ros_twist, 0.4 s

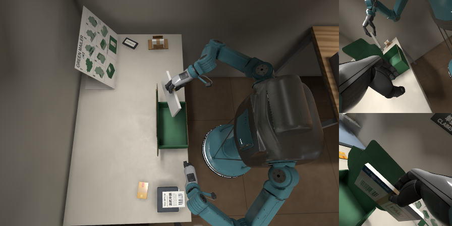R 532 -193 265, 31 11 -94, 91 27 33, 7, tips 15 36 124, 21 59 125, 4 59 125. L 460 202 128, 3 -15 -99, -17 97 -16, 33, tips 15 -22 124, 21 -71 126, 4 -71 125. Base. Camera 590 247 1218, -4 -32 -95, -100 3 3

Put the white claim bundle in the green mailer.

right_twist: {linear: {x: -0.029, y: 0.212, z: -0.112}, angular: {x: -0.06, y: 0.15, z: -0.47}}
right_gripper: {position: 0.000}
right_thumb: {thumb_x: 0.000, thumb_y: 0.000, thumb_z: 0.000}
right_index: {index_x: 0.000, index_y: 0.000, index_z: 0.000}
right_middle: {middle_x: 0.000, middle_y: 0.000, middle_z: 0.000}
left_twist: {linear: {x: 0.000, y: 0.000, z: 0.000}, angular: {x: 0.00, y: 0.00, z: 0.00}}
left_gripper: {position: 0.033}
left_thumb: {thumb_x: 0.000, thumb_y: 0.000, thumb_z: 0.000}
left_index: {index_x: 0.000, index_y: 0.000, index_z: 0.000}
left_middle: {middle_x: 0.000, middle_y: 0.000, middle_z: 0.000}
cmd_vel: {linear: {x: 0.000, y: 0.000}, angular: {z: 0.000}}
